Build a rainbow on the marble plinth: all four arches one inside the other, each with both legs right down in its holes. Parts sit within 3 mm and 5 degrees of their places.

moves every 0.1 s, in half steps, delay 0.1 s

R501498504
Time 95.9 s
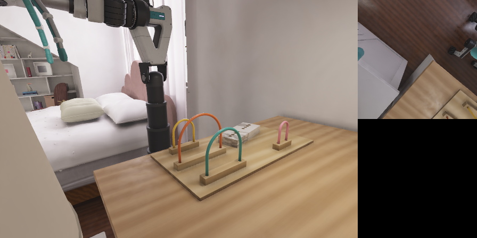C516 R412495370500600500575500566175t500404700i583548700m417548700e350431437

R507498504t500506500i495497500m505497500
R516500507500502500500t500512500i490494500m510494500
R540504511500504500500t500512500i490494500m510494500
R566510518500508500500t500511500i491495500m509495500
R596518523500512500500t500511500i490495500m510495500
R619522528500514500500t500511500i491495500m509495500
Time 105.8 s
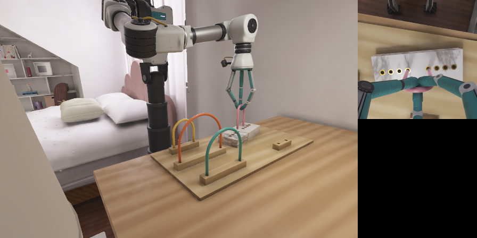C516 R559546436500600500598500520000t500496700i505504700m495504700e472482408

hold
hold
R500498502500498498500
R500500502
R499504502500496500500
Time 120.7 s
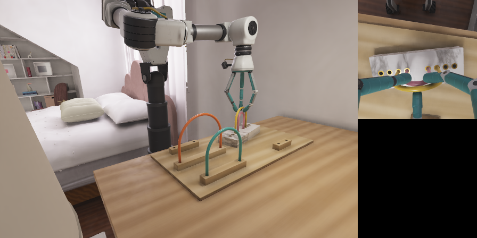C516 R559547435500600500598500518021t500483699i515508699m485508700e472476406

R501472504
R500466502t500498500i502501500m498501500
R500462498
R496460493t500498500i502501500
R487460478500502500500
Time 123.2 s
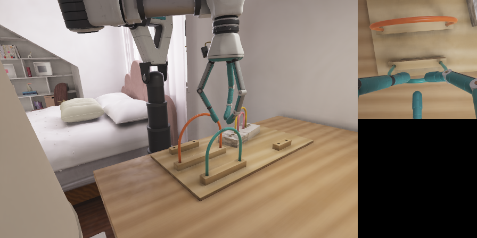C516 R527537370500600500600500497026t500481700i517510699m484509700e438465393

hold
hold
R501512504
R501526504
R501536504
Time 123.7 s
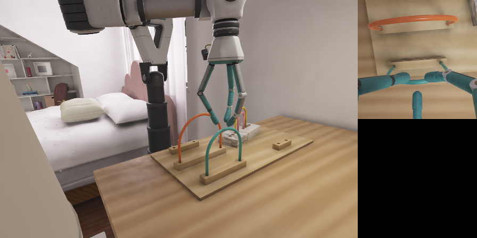C516 R528540370500600500600500497026t500481700i517510699m484509700e438466393

R500536502t500503500i498499500m503499500
R500530502t500505500i496498500m505497500
R500520502t500505500i496498500
R500510502t500505500i496498500m504497500
Rt500505500i496498500m505497500
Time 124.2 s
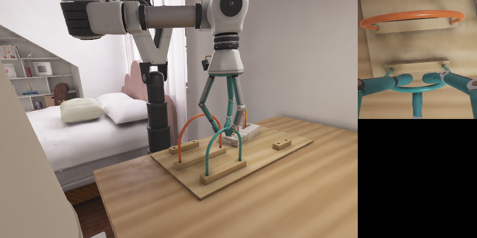C516 R528546370500600500600500497016t500486699i513508699m488507700e439468394

Rt500505500i496498500
Rt500505500i496498500m505498500
Rt500505500i496498500m505498500
Rt500505500i496497500m505497500
Rt500504500i496497500
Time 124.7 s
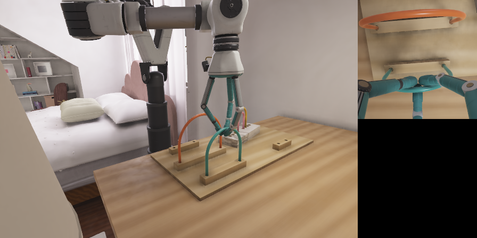C516 R528546370500600500600500497001t500494700i507504699m495504700e439469394

Ri496497500
R499492504t500505498i496497498m506496497
R499484504t500507497i493496497m508495496
R500470502
R500456502t500506498
R500448502e501476494
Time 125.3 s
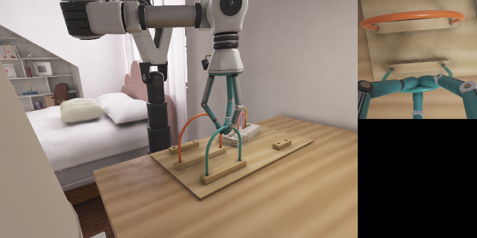C516 R528545370500600500600500497000t500495700i506503700m496503700e438468394

R501444504e498470492
R501452504e501476494
hold
hold
hold
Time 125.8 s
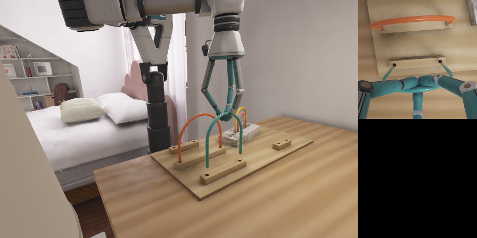C516 R528535370500600500600500497000t500495700i506503700m496503700e438463393

hold
hold
R501488504
R501480506
R507474511
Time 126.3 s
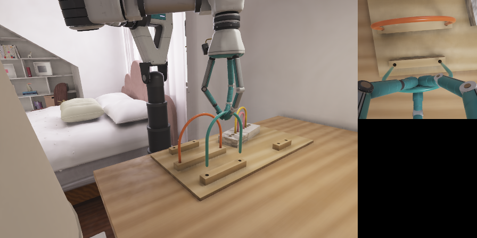C516 R528534370500600500600500497000t500495700i506503700m496503700e438463392

R512472518500498500500
R523472528500496500500
R533472537500494500500
R545472551500494500500
R554474563500492500500
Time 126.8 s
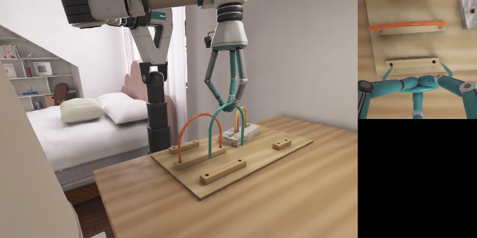C516 R532529374500600500600500499000t500495700i506503700m496503700e442462393

R561476578500490502500
R567478587500488500500
R570482597500488500500e564496512
R571484603500488500500
R568488607500488500500
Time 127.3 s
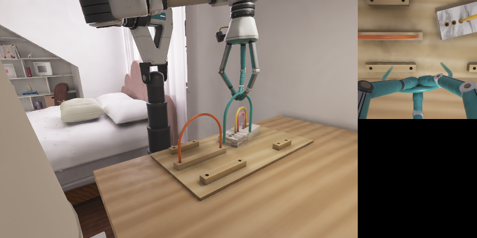C516 R545525391500600500600500506000t500495700i506503700m496503700e455461395

R567492612500488500500
R559498614500488500500
R552504611500488500500
R543508607500490500500
R534512601500490500500
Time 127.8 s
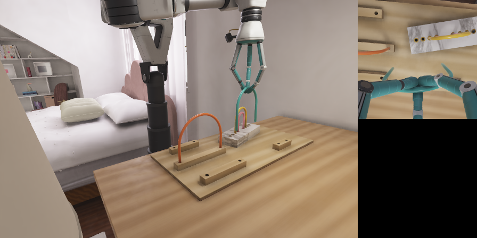C516 R557525413500600500599500515000t500495700i506503700m496503700e468463400

R524516595e535512519
R514522585500494500500
R505526573500496498500
R498528560501496498500
R494528545
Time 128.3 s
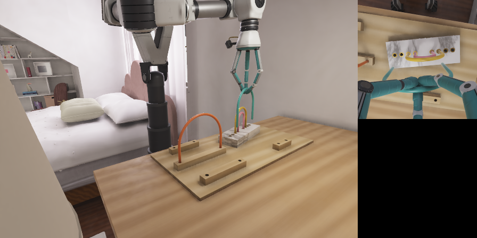C516 R561530430500600500598500519000t500495700i506503700m496503700e474466403

R493530532500498500500
R493528522
R495522515
hold
hold
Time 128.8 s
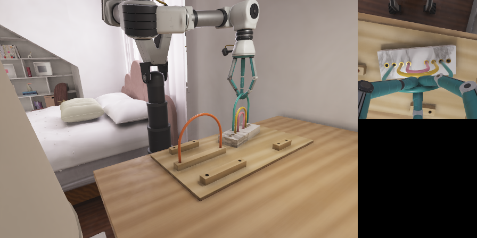C516 R560535435500600500598500520000t500495700i506503700m496503700e474469404

hold
hold
R500500502
hold
R499502502
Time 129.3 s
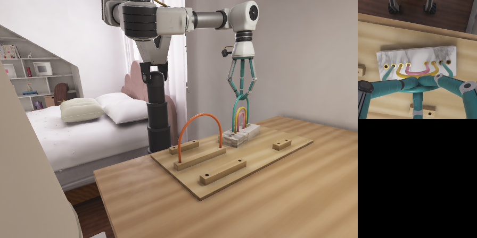C516 R559536436500600500598500520000t500495700i506503700m496503700e474470404

R499502504500502500500
R499504504
R499506504
R501508504
R501510504
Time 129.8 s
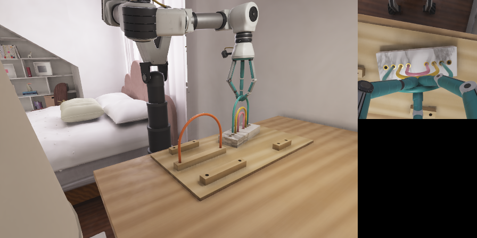C516 R559537436500600500598500520000t500495700i506503700m496503700e473471404

R501512504
R500512502
R500508502
R499504502
hold
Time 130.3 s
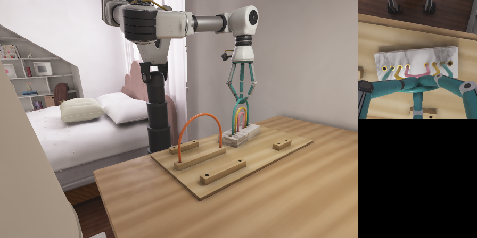C516 R559540436500600500598500520000t500495700i506503700m496503700e473472405

hold
hold
R500502502
R500506502
R500510502
R500510502
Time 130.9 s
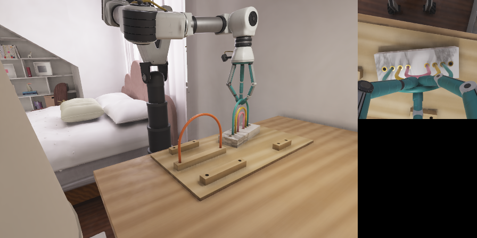C516 R559541436500600500598500520000t500495700i506503700m496503700e473473405

R500508502
R500506502
Rt500501499i498498498m503497498
Rt500494499i504502499m495502499
Rt500489500i508505500m490505500
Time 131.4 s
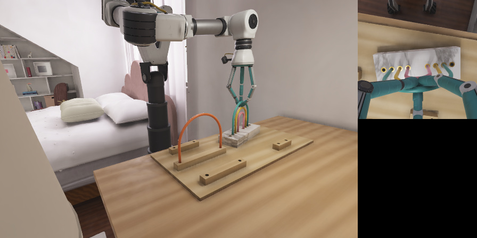C516 R559542435500600500598500520000t500495700i506503700m496503700e473473405

Rt500490500i508505500m491505500
Rm494503500
Rt500498500i502501500
hold
hold
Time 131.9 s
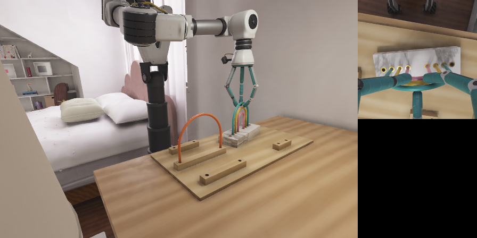C516 R559542435500600500598500520021t500483699i514508699m485508699e473473405

hold
R500496502
R501492504
R501486504
R499480504
R499472504
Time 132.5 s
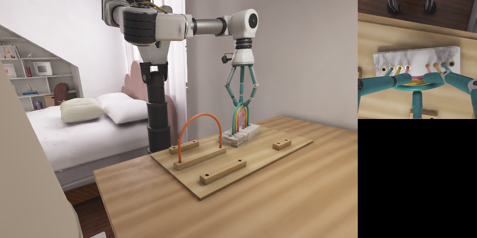C516 R559541435500600500598500520021t500483699i515508699m485508699e473473405

R499466502t500497500i502501500m498501500
R496460499
R493458496t500498500
R479458482500504500500
R464458469500506500500
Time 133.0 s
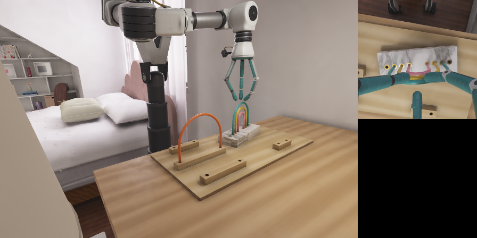C516 R559534435501600500598499519026t500480699i516509699m483509699e472469403

R443458448500508500500e439476467
R426458431500510500500e415472460
R414462419500512502500
R406466415500514502500
R404474412500514502500
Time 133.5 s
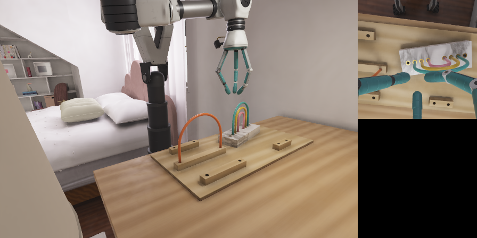C516 R546526422501600500599499513026t500480699i516509699m483509699e456464396

R403478410500516502500
R401486410500514502500
R402492412499514502500
R407504417498514500500
R416514423498512500500
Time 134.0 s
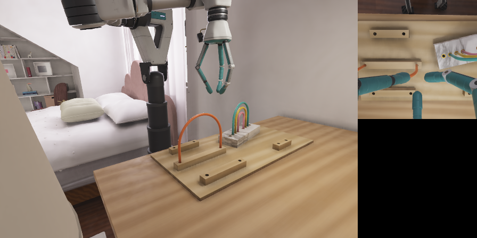C516 R526523403500600500600500503026t500480699i516509699m483509699e433462392

R435528439500510500500
R453538457
R472542478500504502500e466506504
R488538491
R495526497498502500500
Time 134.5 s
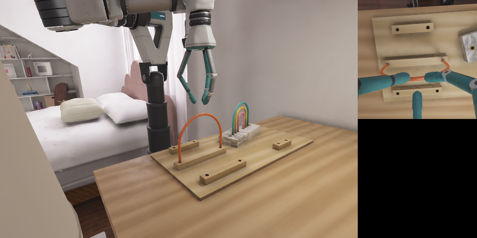C516 R514530392500600501600500497026t500480699i516509699m483509699e423463393

hold
hold
hold
hold
R501514504
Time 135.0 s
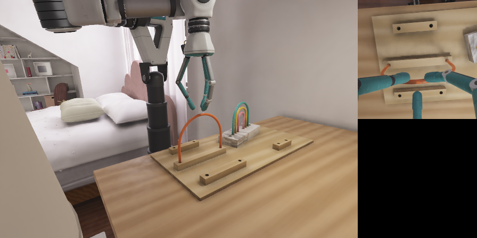C516 R514533391500600500600500496026t500480699i516509699m483509699e423464393

R503528503
R503538503
R503538503t500503500i498499500m502499500
R500530502t500505500i496498500m504498500
R500520502t500505500m504498500
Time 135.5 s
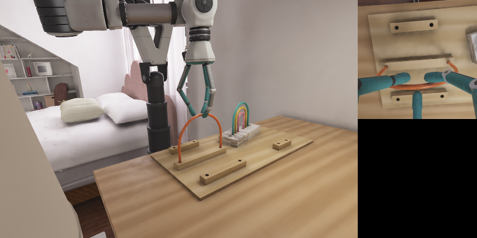C516 R514539391500600500600500496023t500482699i515509699m484509699e423466393

Rt500505500i496498500m504498500
R500502502t500505500i496498500m504498500
Rt500505500i496498500m504498500
Rt500505500i496498500m504497500
Rt500505500i496497500m504497500
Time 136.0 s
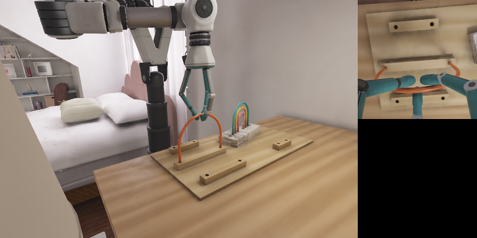C516 R514541391500600500600500496006t500492699i509505699m491505699e423467394

Rt500505500i496497500m504497500
Rt500504500i496497500m504498500
Rt500501500i499499500m501500500
R499494502t500506498i494496497m507496497
R499486504i493496497
R501472504
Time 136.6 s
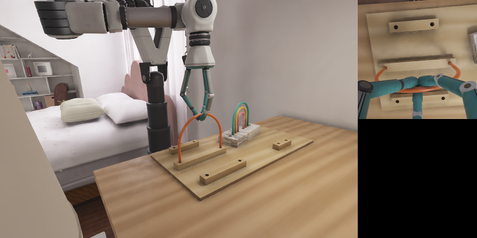C516 R514541391500600500600500496000t500495700i505503700m494503700e423467394

R501456504
R500446502
R500444502
R501454504
R501470504
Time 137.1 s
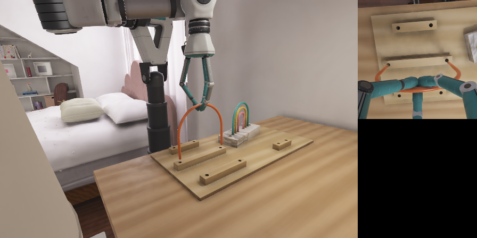C516 R514532391500600500600500496000t500495700i505503699m495503700e423464393

hold
hold
hold
R500496502
hold
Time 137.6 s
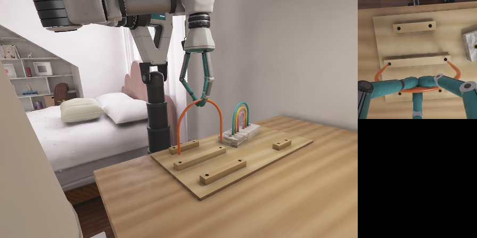C516 R514530391500600500600500496000t500495700i505503699m495503700e423463393

hold
R503488503
R506476507500498500500
R514464509
R524458515500496500500
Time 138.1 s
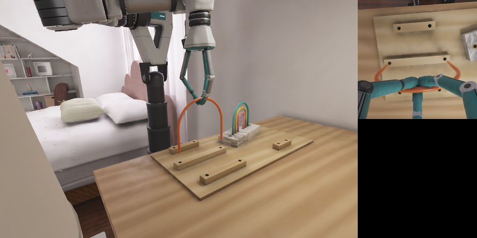C516 R515527392500600500600500497000t500495700i505503699m495503700e424462392

R540450522500496500500
R554446531500494500500
R571440541500492500500e575476495
R584438550500488500500e590472498
R594438558500488500500
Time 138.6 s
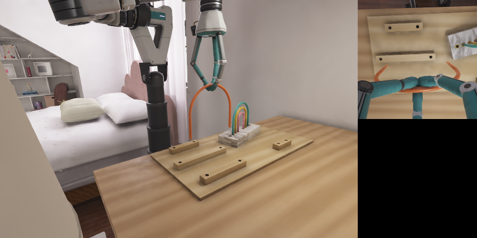C516 R526517397500600500600500502000t500495700i505503699m495503700e436458391

R599440565500486500500e602460505
R601446571500486500500e601452509
R600452575500486500500e602452515
R597464582500486498500e600470522
R592476585500486498500e597480527
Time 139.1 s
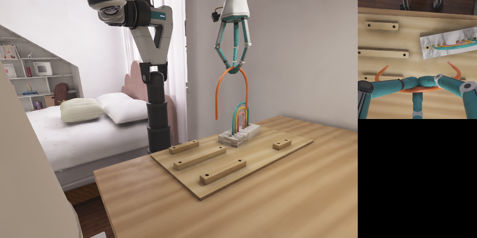C516 R547507411500600500599500512000t500495700i505503699m495504700e458450394

R582496588500486498500
R567512587500488498500
R548536583500490500500
R532554575500492500500
R516568562500494500500
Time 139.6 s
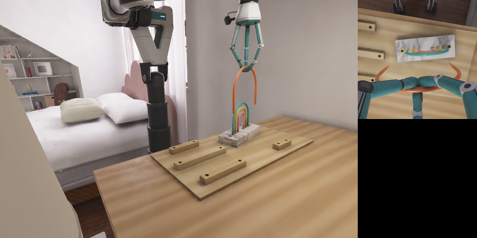C516 R560511428500600500598500520000t500495700i505503699m495504700e474452400

R505572548500496498500
R498570535
R493566524
R494558518
R496548511
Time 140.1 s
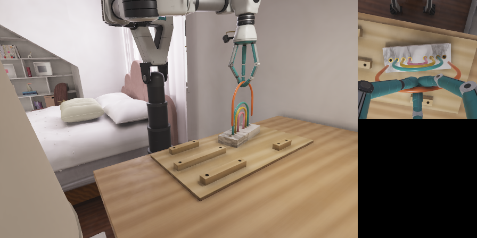C516 R560525435500600500598500521000t500495700i505503699m495503700e474460402

R498538509
R499526504
R499516504
hold
hold
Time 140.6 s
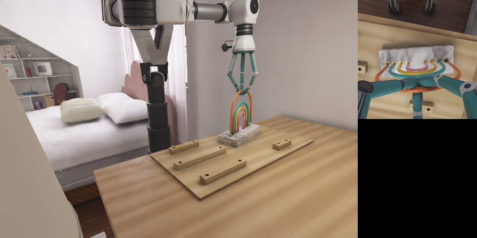C516 R560531436501600500598499521000t500495700i505503699m495503700e474463402

hold
hold
hold
hold
hold
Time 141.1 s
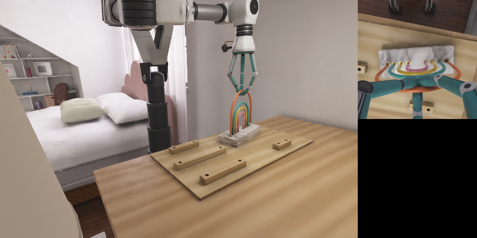C516 R560531436501600500598499521000t500495700i505503699m495503700e474463402

hold
hold
hold
hold
R500498502
